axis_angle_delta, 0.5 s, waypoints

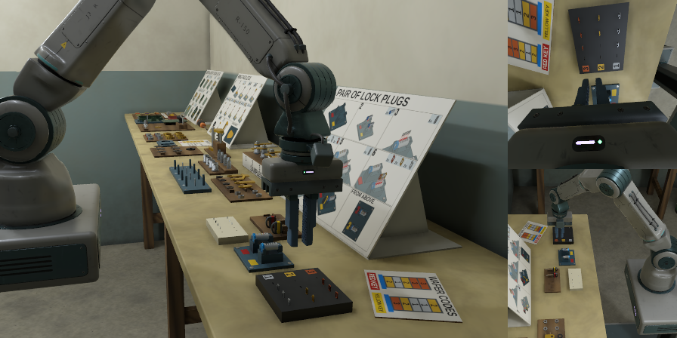R 469 -275 67, 0 1 -100, -100 -1 0, 12. Camera 205 -948 331, 27 94 -22, 96 -27 0

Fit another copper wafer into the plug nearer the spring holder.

position: 1.4 -6.4 -2.4; rotation: -0.35 -0.93 0.07 0.5
